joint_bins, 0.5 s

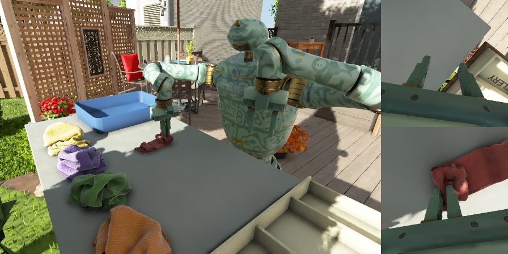R joints 116 31 -96 105 -117 106 -47, 521 -113 839, -2 -1 -100, 100 -7 -2, 9. L joints 135 65 -90 120 160 -131 127, 444 288 972, 0 -1 -100, -35 94 0, 50. Torso joints 152. Base. Camera 975 620 1232, -58 -72 -39, -78 62 1

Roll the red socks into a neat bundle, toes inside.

137 121 127 103 153 148 94 11 128 128 128 128 128 128 128 116 128 128 128 128
